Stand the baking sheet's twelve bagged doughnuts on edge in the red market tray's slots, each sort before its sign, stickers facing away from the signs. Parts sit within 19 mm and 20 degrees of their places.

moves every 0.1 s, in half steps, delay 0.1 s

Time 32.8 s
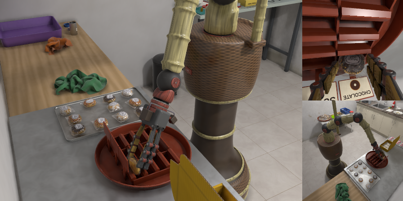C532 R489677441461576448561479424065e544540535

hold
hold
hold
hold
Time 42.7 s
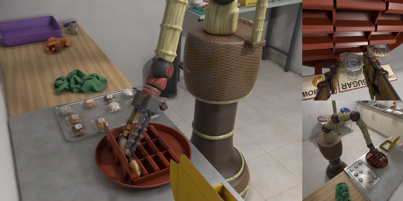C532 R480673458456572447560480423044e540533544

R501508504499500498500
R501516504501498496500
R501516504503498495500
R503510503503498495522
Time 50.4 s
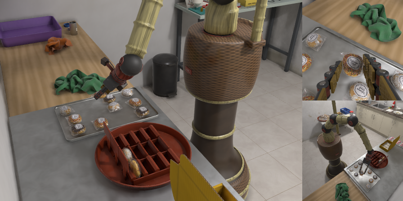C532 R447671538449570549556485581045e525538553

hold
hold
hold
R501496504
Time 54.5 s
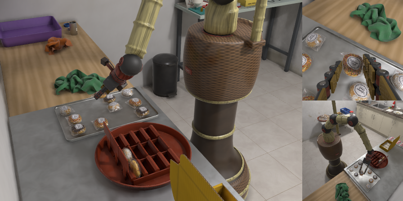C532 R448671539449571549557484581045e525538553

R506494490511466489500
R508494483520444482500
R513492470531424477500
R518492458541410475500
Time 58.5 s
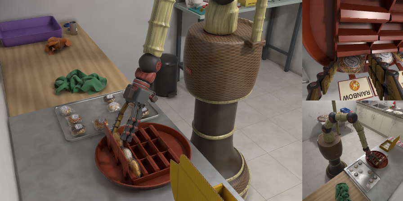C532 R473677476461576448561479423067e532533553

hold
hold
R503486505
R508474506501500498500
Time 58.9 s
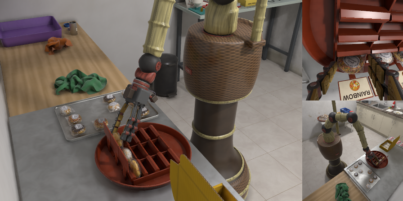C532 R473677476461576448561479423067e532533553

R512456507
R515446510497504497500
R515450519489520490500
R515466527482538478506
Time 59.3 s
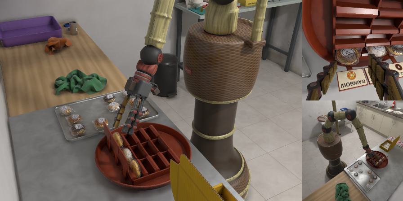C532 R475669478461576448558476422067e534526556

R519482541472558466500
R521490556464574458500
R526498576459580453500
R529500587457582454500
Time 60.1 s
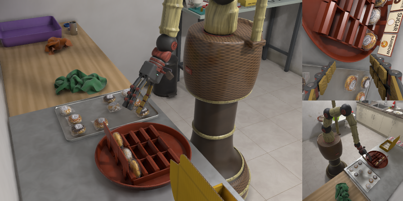C532 R486667506454574451447433448073e540517566

R532514589453582456500
R531516587451582457500
R529516577451580457500
R524518566452578459500e492516502
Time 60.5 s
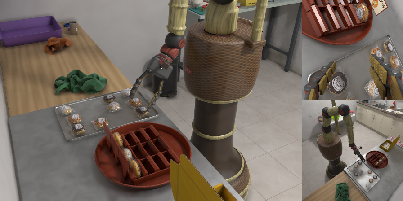C532 R492671524450573454415449512073e541517571

R517516549455570464500e493516496
R512514536461558471500e494518491
R508510521475538482500
R503504512487520491500
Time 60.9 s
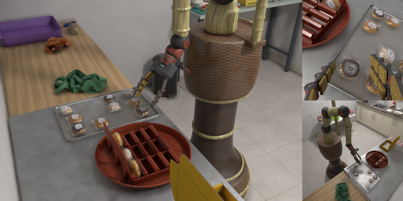C532 R495675533447573457424481562073e539520571

R502500506495508497500
hold
hold
hold
R499514496
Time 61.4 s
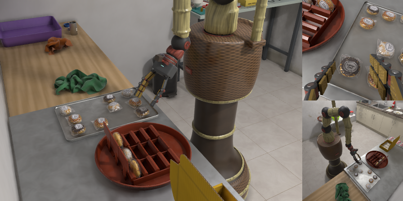C532 R496675534446572457427485567073e539521571

R497532488
R495544489
R494542491500500500496
R495530497
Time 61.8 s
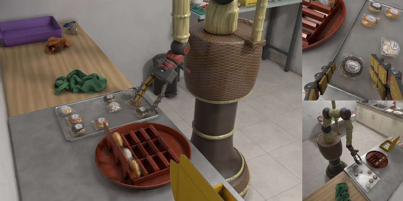C532 R495681532446573457427485567073e537527567

R498516501500500500500
hold
R503498503
R501496502500500500475
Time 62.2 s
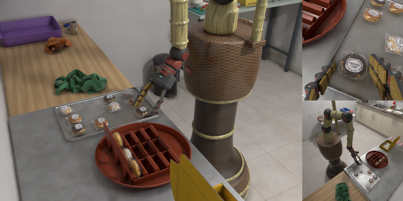C532 R494686531446573457427485567070e535531565

R501498502
hold
hold
hold
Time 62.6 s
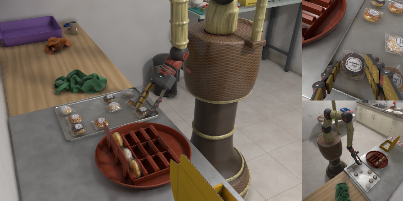C532 R494687531446573458427485567052e535532565

hold
R501494502
R501482502
R502466499
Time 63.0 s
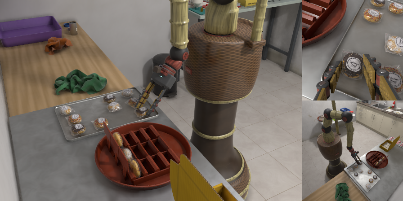C532 R494686531446573458427485567046e535531565

R506450490500498500500
R510444477500494500500
R516444459500492500500
R519454447500490500500
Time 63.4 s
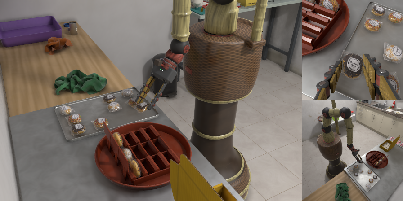C532 R496676527447573456425485565046e540523568

R516466450498490501500
R512482466499492498500
R506490484
R503492495498498501500
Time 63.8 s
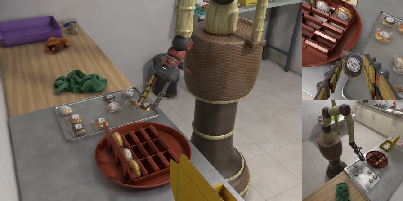C532 R499671518450573453422485560046e545518567

hold
hold
hold
hold
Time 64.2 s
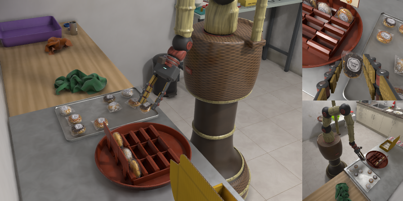C532 R499671518450573453421485560046e545518567

hold
hold
hold
hold
R499496498505492505500
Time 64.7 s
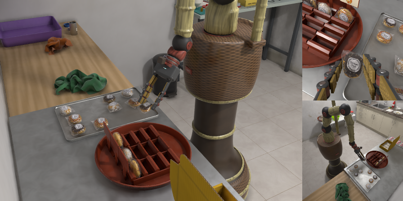C532 R499671518450573453421485560046e545518567

R499496488514480513500
R499494465528458528500
R501494442540436541500
R503490410548422549500
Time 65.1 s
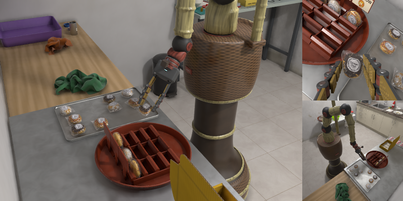C532 R498671513450573452414466539046e546518566

R501486388553418552500
R501484378553418552500
R501486380551418553500
R502486382549420551500
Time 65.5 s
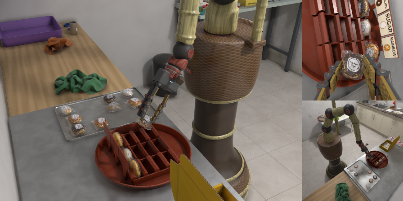C532 R498669489452572451431434471046e549520557

R503484385547422552500
R502484390546422550500
R502486396544424550500
R499486403544426550500
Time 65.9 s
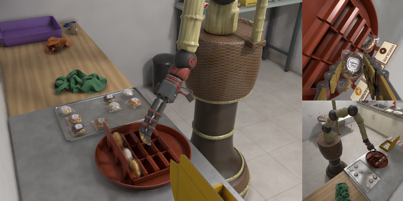C532 R499667462453572449494440420046e552525545

R501490417545424552500
R501494434542428549500
R501506458533442539500
R502514477522460527500
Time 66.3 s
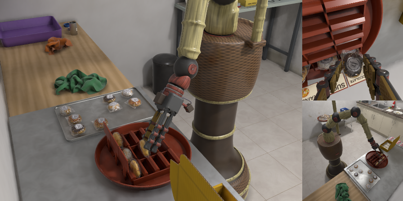C532 R499666447454572448546469417046e553528539

R502522493510480514500
R500524500502492506500
R501522504
R501514504
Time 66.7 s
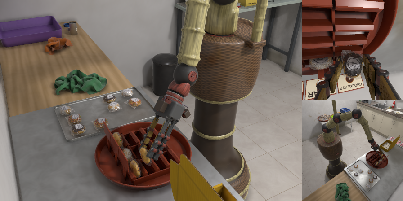C532 R499672445455572447560480422046e552533536

R501506504
R501506504
R501510504501500498500
R501516504503498495500
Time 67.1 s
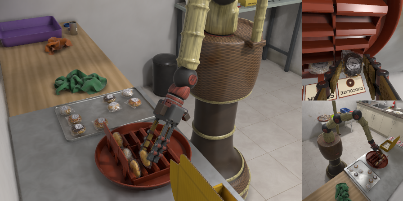C532 R499674445455572447560480423046e551535535

R502514506502498493500
R503508505502498493521
R503500505
hold
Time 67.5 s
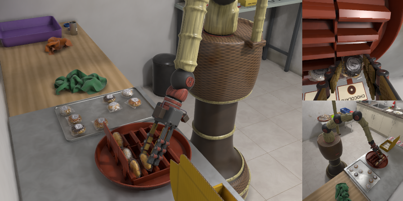C532 R499678445459575448560479423046e550537535

hold
hold
hold
hold
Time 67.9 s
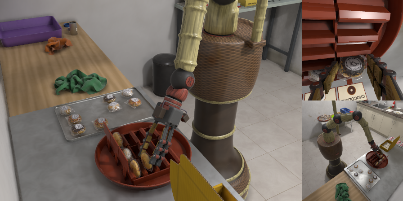C532 R499678445459575448560479423065e550537535

hold
hold
hold
hold
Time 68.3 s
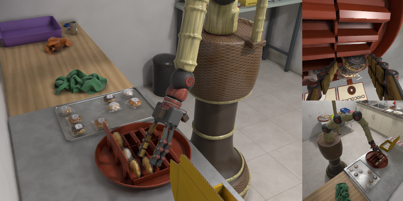C532 R499678445459575448560479423067e550537535

hold
R499498504
hold
hold
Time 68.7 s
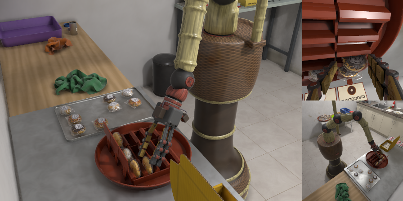C532 R499678445459575448560479423067e550537535

hold
R503484505
R508472506
R513454509
R516444514498504499500
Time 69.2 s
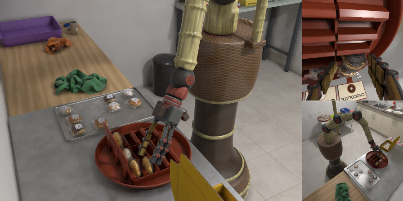C532 R500675446459575448560479423067e551533536

R509446520492516492500
R498458533485532483506
R484472556476554471500
R471482578466570464500
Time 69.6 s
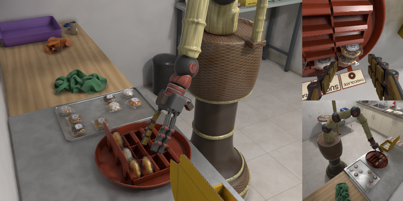C532 R501665451457574449545468416067e553525542

R461488603460580459500
R454490624458582459500e478478541
R453492635454582460500e472478543
R450498639455584462500
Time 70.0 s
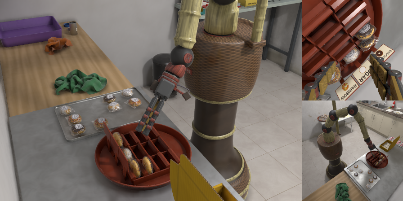C532 R494663469451574453491442419073e550520549

R450504639453584463500
R447506638452582465500
R450512639452582465500
R449514637450582468500
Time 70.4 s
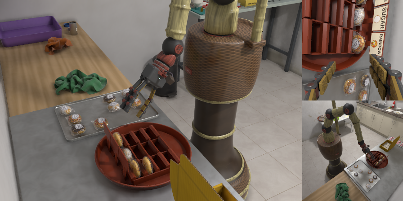C532 R483664497445573458436432465073e544517560

R452518633449582470500
R455522626449582470500
R460524608447582473500
R466522590448580474500
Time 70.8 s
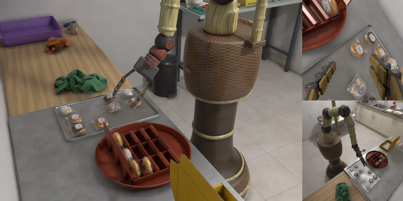C532 R473668525440572465420449532073e536518572

R476522566455568479500
R483518546465554484500
R493516527477534492500
R497512513489518497500
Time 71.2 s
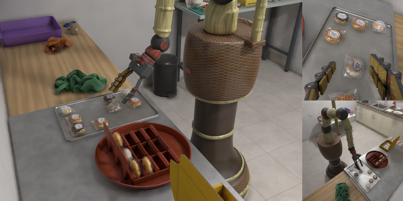C532 R467674539437572472442480579073e532522577

R500506506496508499500
hold
hold
hold
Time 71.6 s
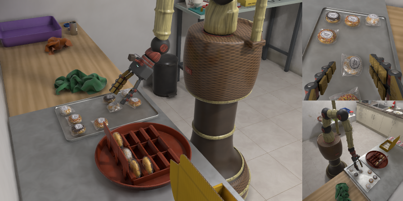C532 R467676541436572473449485585073e531524576

R492512500
R482528501
R480542501
R484542500501500502496
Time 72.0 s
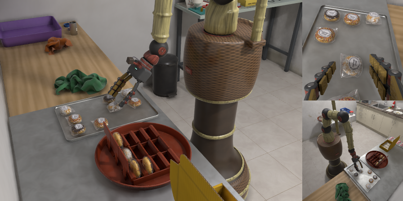C532 R464680540436572474449485585073e529527575

R494532502
R501518502
hold
hold
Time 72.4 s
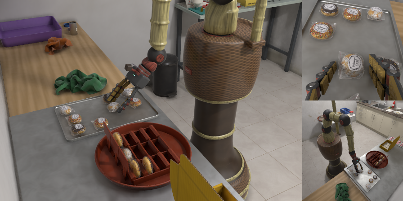C532 R462686540435571474449484584069e525534573

hold
R501498502499500498475
hold
hold
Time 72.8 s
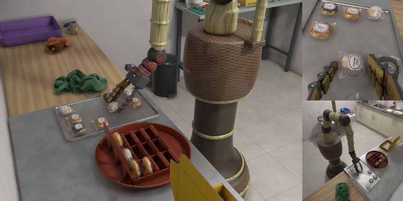C532 R462686540435572474449485584062e525534573

hold
hold
hold
R501488504
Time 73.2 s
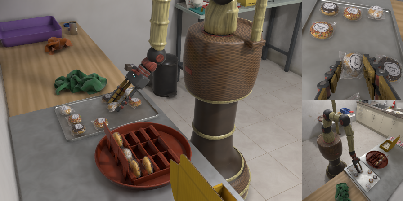C532 R463686540436572474449485584044e525534573

R501474504
R505458497500498500500
R512446484500496500500
R521442470500492500500
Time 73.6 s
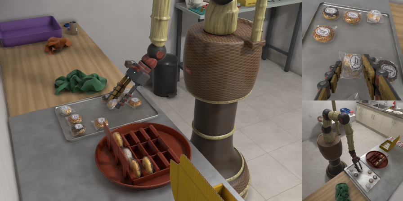C532 R464679539436572473448485584044e528528575

R530448457500490500500
R534460456500490500500
R528474464500492500500
R517486479500494500500
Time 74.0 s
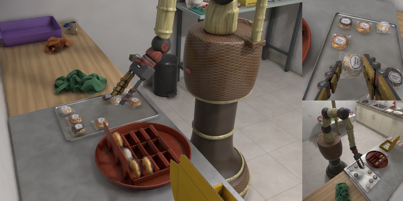C532 R469672530438572469443484580044e534522574

hold
R501496502498498501500
hold
hold
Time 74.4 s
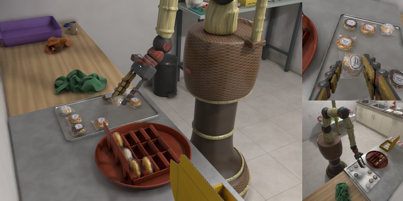C532 R470671529438572468441485579044e536521574

hold
hold
hold
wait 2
R504496499505494503500
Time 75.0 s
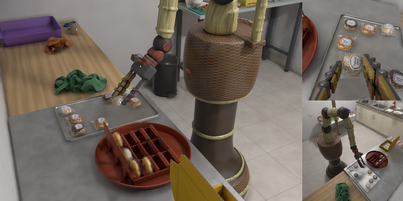C532 R470671528438572468441485579044e536521573

R506496492512484505500
R508494477526462514500
R512492458542440524500
R520490435552424532500
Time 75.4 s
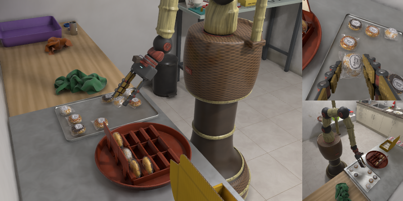C532 R471671526439572466432474569044e536521572

R526490417557416535500
R529488406557414537500
R529486399556414539500
R531484397554414540500
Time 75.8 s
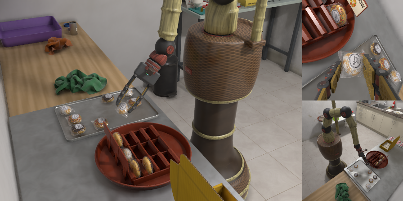C532 R476670509443572461420440506044e539521565

R531486399554414541500
R531486399552414542500
R531486399551414544500
R530486403549414545500
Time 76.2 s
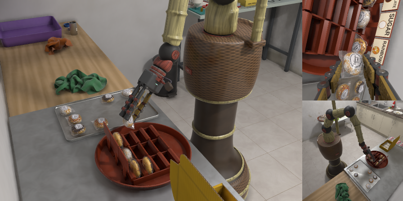C532 R482668487447572455458432440044e543522556

R527486412550414547500
R522488428545416546500
R519494445540422543500
R512502466532438535500
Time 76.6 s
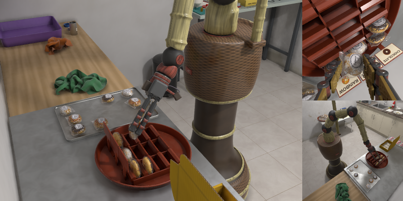C532 R488666468452572450525457413044e546524549

R508514481521458525500
R502522493510478514500
R502526499503490505500
R501520502
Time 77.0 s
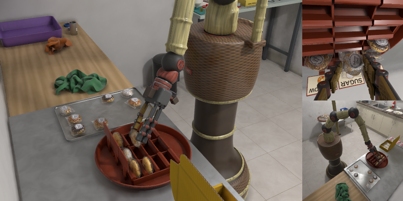C532 R490670463455572447559480422044e545529545

R502516506
R502508506
R501502502
R501508502499500498500
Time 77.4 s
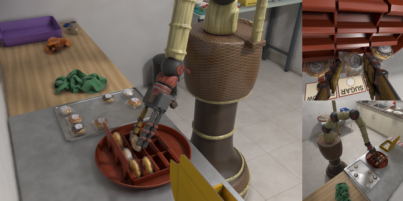C532 R490674463456572447560480423044e544531544

R501516504501500496500
R501516504503498495500
R503510503504498493523
R503504505
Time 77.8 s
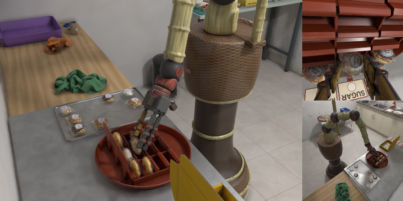C532 R490677463458574448560480423044e543533544

hold
hold
hold
R501494502
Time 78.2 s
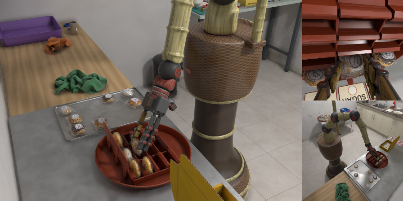C532 R490678463460576448560479423051e543533544

hold
hold
hold
hold
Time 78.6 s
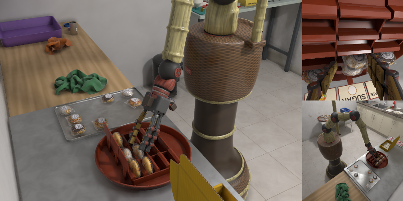C532 R490678463460576448560479423067e543533544

hold
hold
R503486505
R508474506498498501500
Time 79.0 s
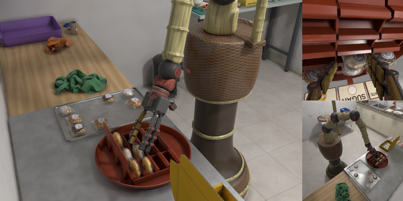C532 R490678463460576448560479423067e543533544

R512456507
R516448514497504497500
R512450522491520488500
R506466538482538478506
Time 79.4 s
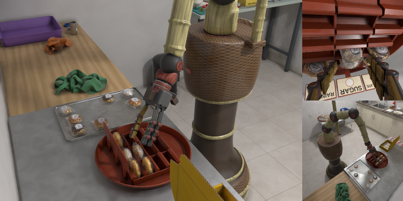C532 R492670464460575447560478423067e545527547

R498482565470558466500
R495492592464574456500
R494498617459582453500
R493498632457584454500
